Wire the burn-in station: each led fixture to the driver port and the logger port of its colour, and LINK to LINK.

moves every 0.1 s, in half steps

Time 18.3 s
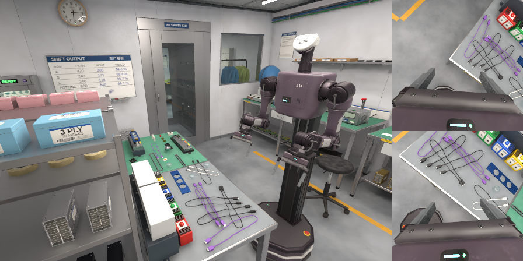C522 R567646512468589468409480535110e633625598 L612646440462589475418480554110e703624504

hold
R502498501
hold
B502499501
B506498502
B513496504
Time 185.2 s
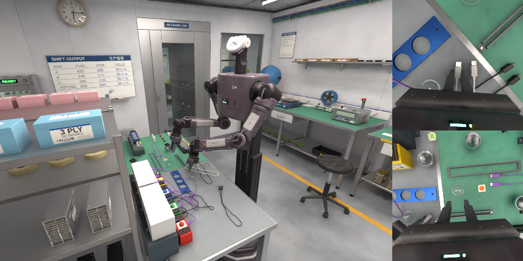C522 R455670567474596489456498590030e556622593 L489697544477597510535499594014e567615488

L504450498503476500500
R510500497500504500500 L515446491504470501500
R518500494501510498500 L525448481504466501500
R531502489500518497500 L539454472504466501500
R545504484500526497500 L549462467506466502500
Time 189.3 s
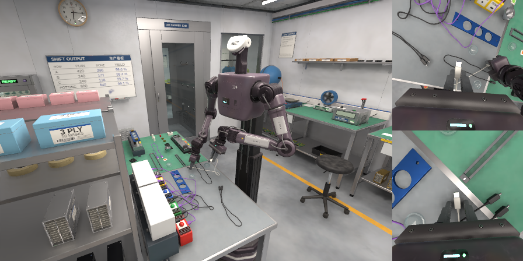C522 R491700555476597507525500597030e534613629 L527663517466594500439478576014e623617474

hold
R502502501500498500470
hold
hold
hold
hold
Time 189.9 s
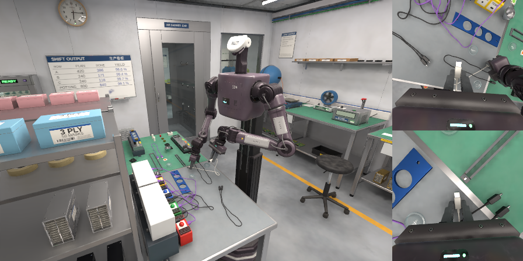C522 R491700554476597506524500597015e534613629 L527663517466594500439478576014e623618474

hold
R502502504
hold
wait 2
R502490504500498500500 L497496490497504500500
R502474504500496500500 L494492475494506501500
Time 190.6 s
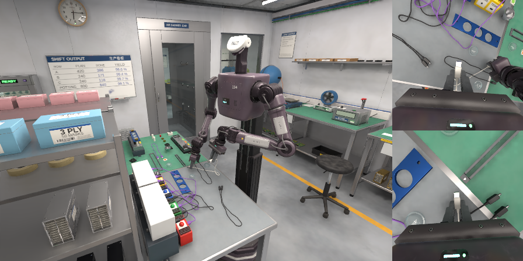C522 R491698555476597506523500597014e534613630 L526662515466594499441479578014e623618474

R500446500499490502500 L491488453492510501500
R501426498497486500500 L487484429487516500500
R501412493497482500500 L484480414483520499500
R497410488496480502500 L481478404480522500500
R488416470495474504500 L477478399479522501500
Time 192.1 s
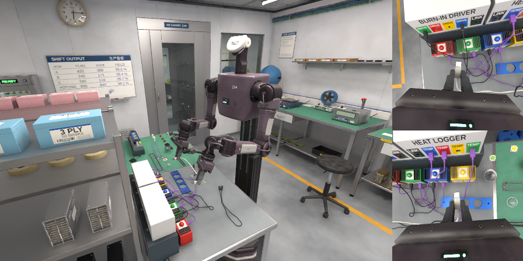C522 R470653505471592474448508585014e530624599 L502650439464591477474514596014e595623486

R478490404502486504500 L445502421504480505500
R484500406504496501500 L446506430506478505500
R489512410505502496500 L450508443508478503500
R495522415508506493500 L463506463506482502500
R498526418511512493500 L478502480503488502500
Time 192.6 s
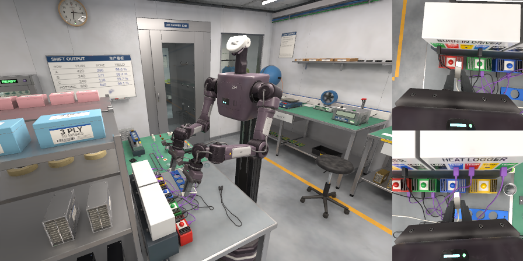C522 R466656479474595480448503585014e515621576 L488652423466591477457507590014e585617471

R499530420509514495500 L492498494500494503500
R495532425508512493500
R484536439506510495500
R474536455
R475530473500502500500
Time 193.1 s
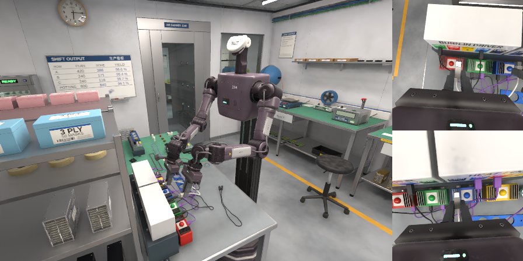C522 R462666461476597489456499590014e508611553 L488652422466591476455507589014e584616470

R480520490
R490510500
hold
hold
hold
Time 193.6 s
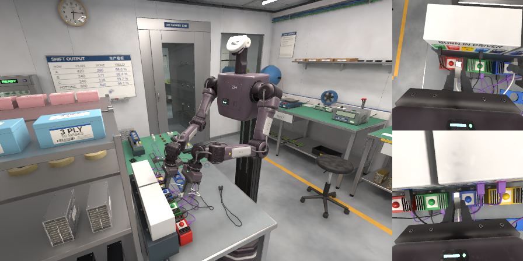C522 R460668460476596489456499590014e507608551 L488652423466591476455507589014e584616470

hold
hold
hold
L500498503
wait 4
R499498504
R499498507 L501496506
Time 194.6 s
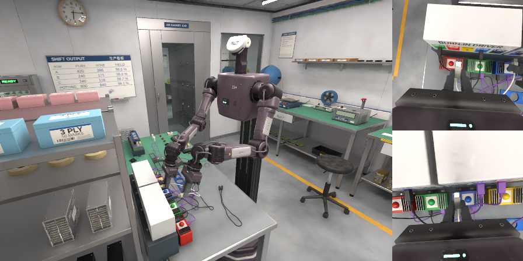C522 R460668460476596489456499590014e507608551 L488652422466591476455507589014e584616470

R499498507
hold
R500498503
L500498503
R498496503
R490496503498502499500
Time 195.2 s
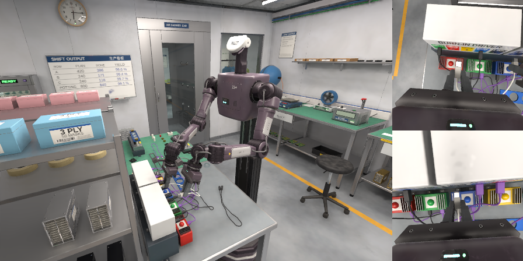C522 R459668461476596489456499590014e507609551 L488652423466591476455507589014e584616470

R485496503
R486496499
R485496496499500502500
R485496496
R484498495499500502500
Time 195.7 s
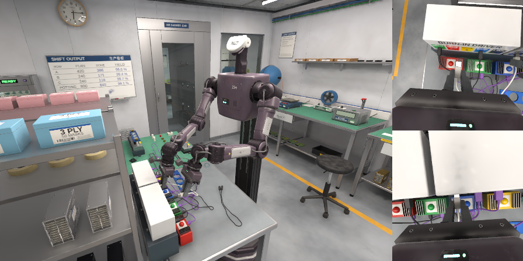C522 R455667459476596488456500590014e505606549 L488652423466591476455507589014e584616470

R479500494
R473500492498500503500
R472500491
R469500491
R475500493
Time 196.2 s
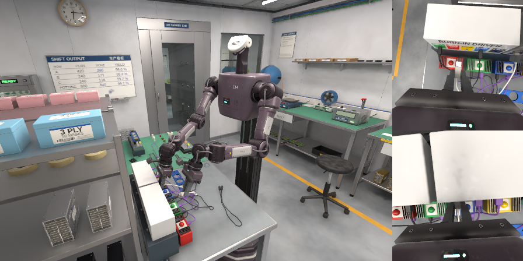C522 R453667458477597489456500590014e504603545 L488651423466591476455507589014e584616470

hold
hold
R482500496
R490498500498502503500
R498498503
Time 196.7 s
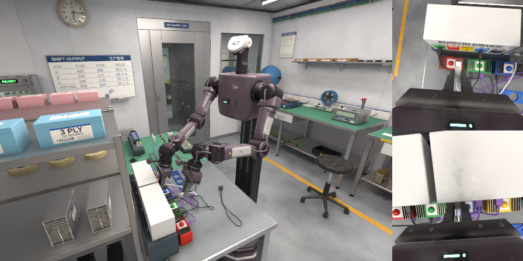C522 R453667458477597489456499590014e504603546 L488652423466591476455507589014e584616469

R502498507497502500500
R502498507
hold
hold
hold
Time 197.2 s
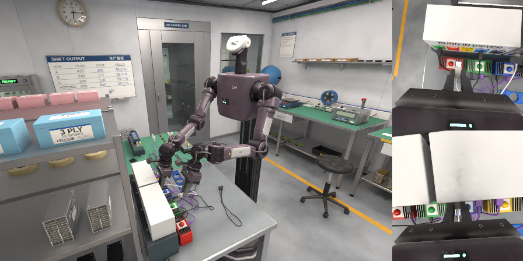C522 R453667458477597488456501590014e504605547 L487652423466591476455507589014e584616470

R502498507500500500514
hold
hold
hold
hold
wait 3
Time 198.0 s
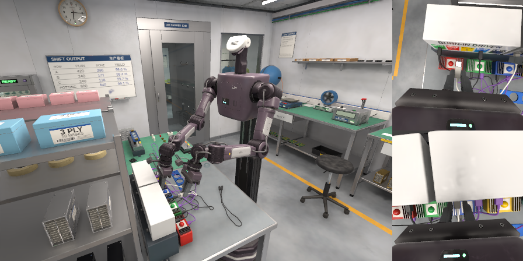C522 R453668459477597488456500590028e505605548 L488652423466591476455507589014e584616470

hold
hold
R502496501
R503486502
R507472508 L499498504
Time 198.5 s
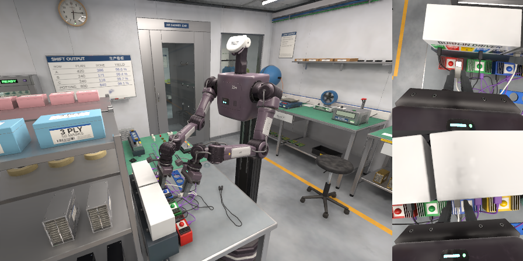C522 R453666459477597488456500590028e505605548 L487652423466591476455507589014e584616470

R514452518499500502500 L496500512501500498500
R515436532498498503500 L492502524502500497500
R511442557494492505500 L482508542505500496500
R509454580489486507500 L472516559506500495500
R506464596485484509500 L464520569509502492500
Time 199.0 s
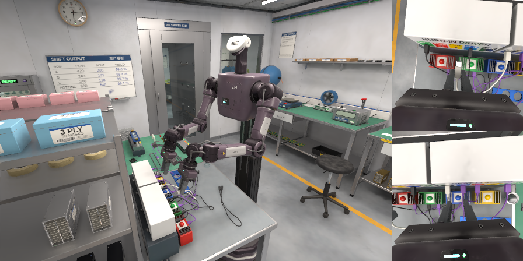C522 R457651473473594480449504586028e509615562 L482655433470593481455504589014e581616472

R504468602486484512500 L461524573509502492500
R503472596489484511500 L457526571509500492500
R503476584490486510500 L458530561508500493500
R503482561491490508500 L458534538506500495500
R505490536495494506500 L459534516504500498500
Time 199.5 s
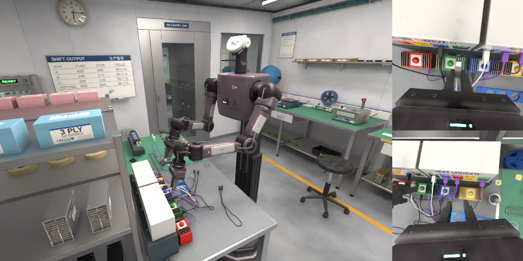C522 R458645495468589466438508578028e523624583 L470664448477596487456501590014e570612475

R503496515 L469526501
L481516495
L494506495
hold
hold
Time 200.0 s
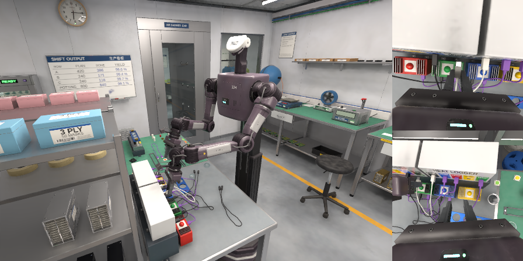C522 R458645495468588466438507578028e525624585 L466667447476596488456500590014e565609473

hold
R502498501
hold
L502498501
hold
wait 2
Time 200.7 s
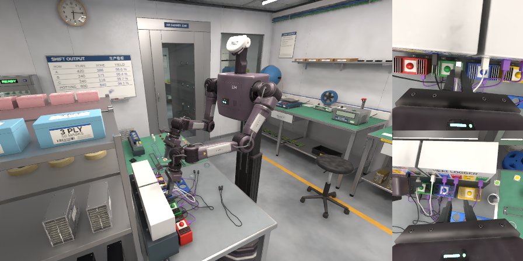C522 R458644496468588466438507578028e525624585 L466667447476596488456500590014e565609473

hold
R504498498 L504498501
L506498499
hold
hold
hold
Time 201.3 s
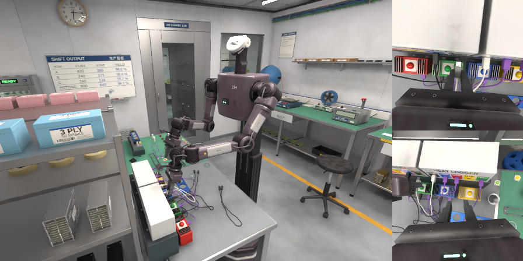C522 R458644495468588466438507578028e524624585 L466667447476596488456500590014e566609473

L496498495
L493500489502502501500
L490500490
L489498491
L488498493
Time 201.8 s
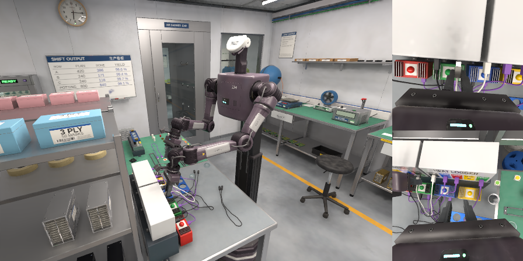C522 R458644495468588466438507578028e524624585 L464668444476596489457499590014e563607472

L488498493499500502500
L482496491
L475498486498498503500
L473498486
L470496484498498506500
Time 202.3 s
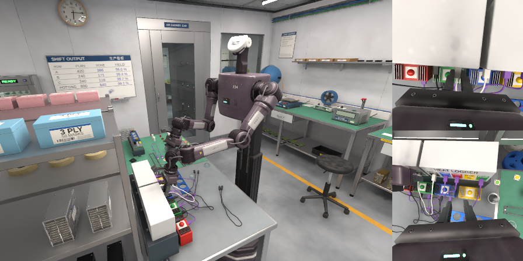C522 R459644496468588466438507578028e524624584 L462668443477597489457500590014e558602471

L471496482
hold
hold
hold
R498502499
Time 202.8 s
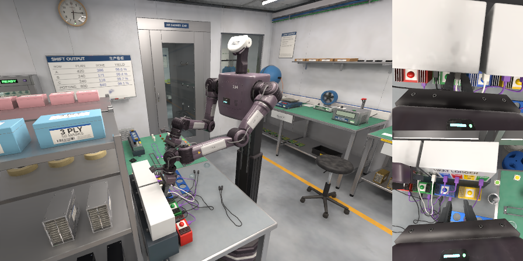C522 R458644495468588466438507578028e524624584 L460668443477597489457500590014e556601471

L483496489
L488496493
L495496496498498506500e509504492
L503496500499500504500e511506493
L509496502
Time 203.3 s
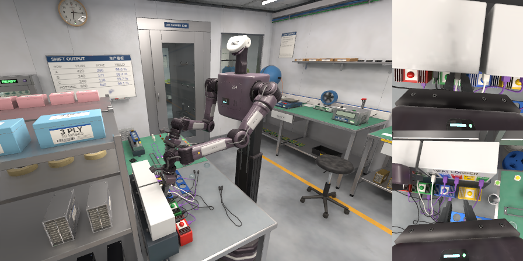C522 R458645495468588466438507578028e524624584 L460668443477597489457500590014e558602470

hold
L508496503499498502500
hold
hold
L509496502499500502514
hold
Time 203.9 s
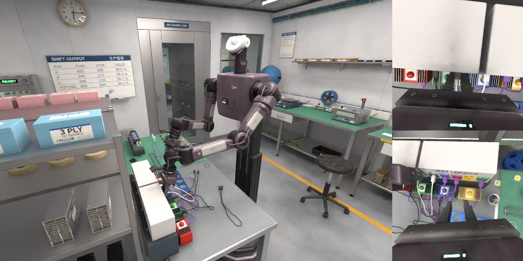C522 R458645495468588466438507578028e524624585 L460668443476596489457500590014e559603470

hold
hold
hold
hold
R502500501498500499497 L502496501
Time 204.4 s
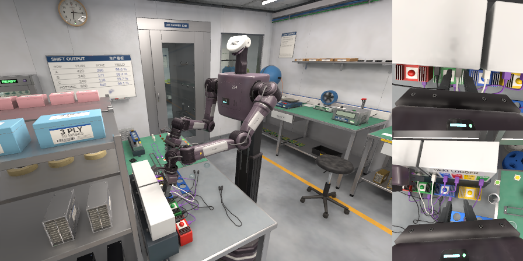C522 R459644495468588466438508578028e525624585 L461667443476596488456500590028e560603470

R499504507500504497497 L503486502
R499506517498510496500 L508472506
R500510536498518493500 L516454515500504500500
R503514545496522492500 L523442523500508500500
R504508531496514495500 L518458516498506499500
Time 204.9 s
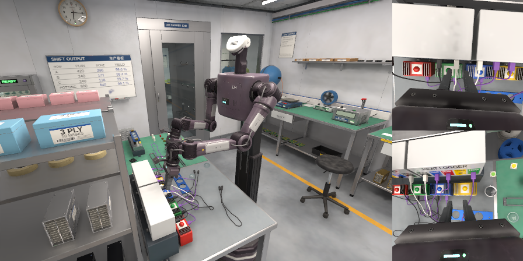C522 R458647503469589468450513585025e529625588 L464657446475596489460500591028e563607473

R503502512
R500500503500502500500e488500493 L502500501501502498497
R500508520499512494500e498500503 L510500520498512499497
R499518547497526490500e522500514 L520498546496526499500
R505520562494532488500 L529498561494534498500
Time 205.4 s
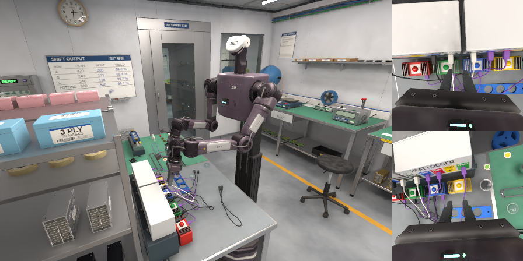C522 R457650510469591471463517591025e532625590 L467657452475596490473503596025e565609475

R506520568494534488500 L531500565492536497500
R502522565496534489500 L528504562493536499500
R500524561496534489500 L525508560494536498500
R499522560496534489500 L524508557494536498500
R500522561496534489500 L526506558494536498500
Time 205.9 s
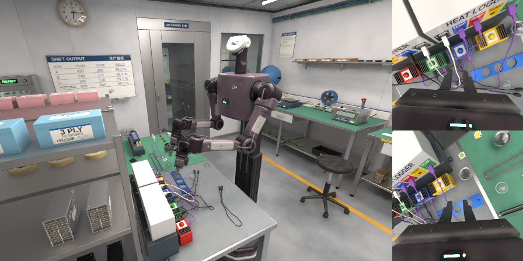C522 R458657528471593476497524597025e543624595 L474658470473596492508510599025e571615481

R502522562497534490500 L527504559493536499500
R504522564497536490500 L526504561493536499500
R501522564496536492500 L527506559491536498500
R501522564496534492500 L525506560491536498500
R500522561496534492500 L526506558493534499500
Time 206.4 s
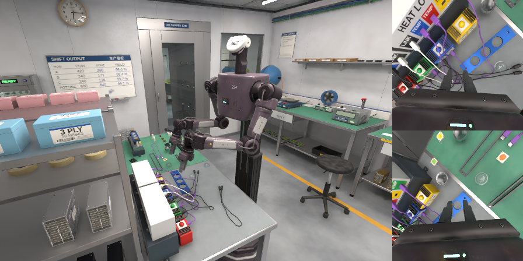C522 R458663546472594482531527591025e553622596 L481660486472596494541518589025e576618485

R502524560496536492500 L526506558493536499500
R503524558499534492500 L526504558493536499500
R503522555499530492500 L526504558493534499500
R501516541498522496500 L526506561493536499500e515506507
R502510524500514497500 L525506560493536499500e515506504
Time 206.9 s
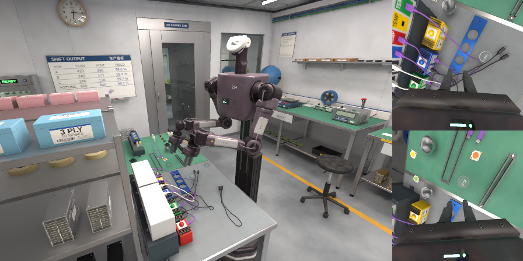C522 R458669559474596487557526578025e559621592 L488662503470595497569524568025e581620487

R503504512 L527504559492536501500e510502497
R502500504500502500500 L527504559492534501500e508502496
L526506558492534501500e509504502
L526508558493536499500e506502499
L527512559495536496500e499500502
